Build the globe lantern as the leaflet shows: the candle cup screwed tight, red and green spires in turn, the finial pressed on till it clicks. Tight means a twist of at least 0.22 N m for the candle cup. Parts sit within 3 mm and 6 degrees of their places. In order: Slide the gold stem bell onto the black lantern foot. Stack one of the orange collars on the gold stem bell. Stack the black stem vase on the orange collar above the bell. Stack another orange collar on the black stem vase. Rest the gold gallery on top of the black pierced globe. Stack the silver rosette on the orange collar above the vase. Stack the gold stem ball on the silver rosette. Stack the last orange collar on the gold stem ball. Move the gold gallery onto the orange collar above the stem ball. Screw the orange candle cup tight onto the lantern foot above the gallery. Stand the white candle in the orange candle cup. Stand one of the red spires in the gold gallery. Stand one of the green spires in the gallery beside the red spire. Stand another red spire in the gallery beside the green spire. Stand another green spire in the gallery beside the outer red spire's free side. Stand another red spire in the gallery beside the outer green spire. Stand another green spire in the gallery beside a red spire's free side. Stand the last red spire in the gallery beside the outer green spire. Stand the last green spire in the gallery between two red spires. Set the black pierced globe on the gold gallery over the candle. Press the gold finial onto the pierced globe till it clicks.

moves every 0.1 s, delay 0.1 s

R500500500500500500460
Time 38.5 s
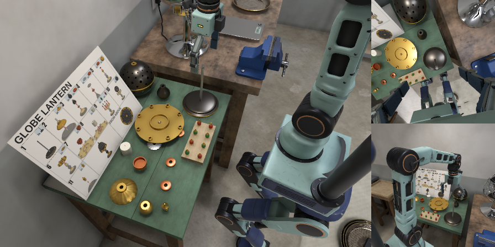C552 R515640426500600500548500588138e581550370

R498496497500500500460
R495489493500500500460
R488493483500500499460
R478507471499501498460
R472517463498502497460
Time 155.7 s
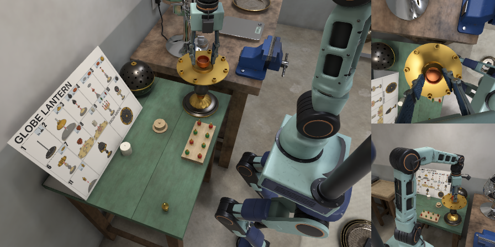C552 R515642430500600501594500534056e577551371

R501500500501450500500
R500500500501450500500
R499500500500450500500
R500500500500450500500
R500500500501449500500
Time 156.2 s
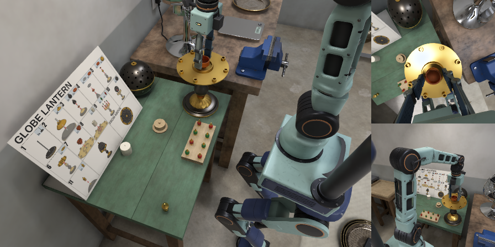C552 R515642430499600501526500597056e578550371

R500500500501449500500
R500500500500449499500
R500500500500449499500
R500500500501450500500
R500500500501451500500
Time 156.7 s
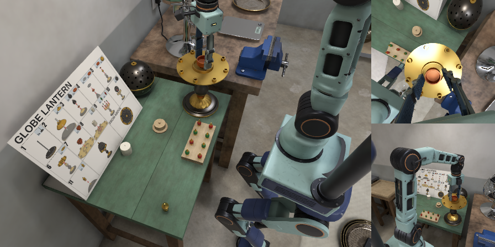C552 R515642431499600501442499582056e578550371

R500500500500450500500
R500500500500450500500
R500500500501449500500
R500500500501450500500
R500500500500449500500
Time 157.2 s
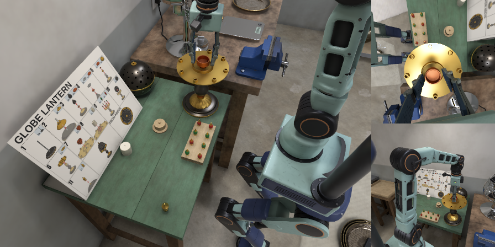C552 R515642431499600501401499488056e578550372

R500500500500458500500
R500500500501478500500
hold
R500500500500500500500
R500500500
R500500500500500500484
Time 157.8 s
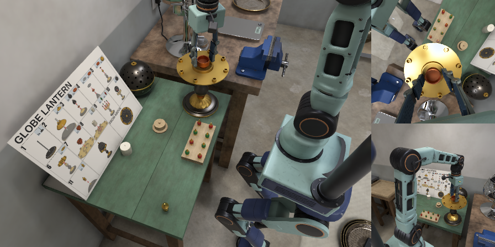C552 R515642431499600501408500460056e578550372

hold
hold
hold
hold
R500500500500500500494
R500500500500508500500
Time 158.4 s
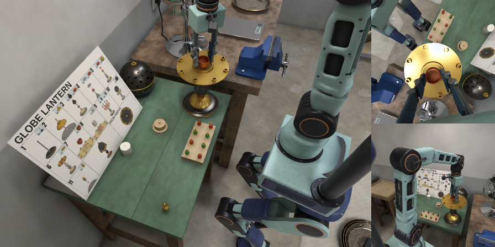C552 R515642431499600501408500460045e578550372

R500500500499528500500
R500500500499545500500
R500500500499550500500
R500500500500551500500
R500500500500550500500
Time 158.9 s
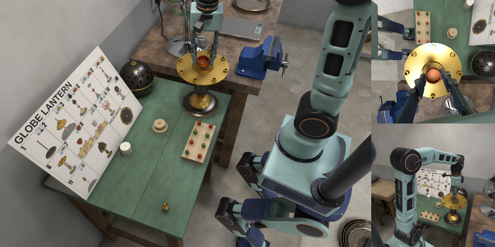C552 R515642431499600501403499526045e578550372

R500500500500552500500
R500500500499552501500
R500500500499552501500
R500500500500552500500
R499500500500551500500
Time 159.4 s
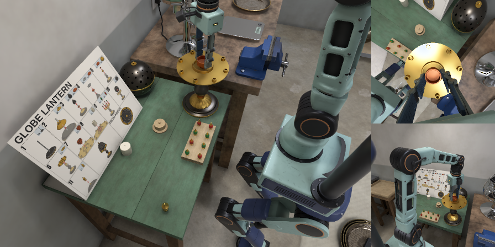C552 R515642430499600501478499598045e578550371

R499500500499551500500
R499500500499552501500
R500500500499551501500
R500500500499551501500
R500500500499551501500
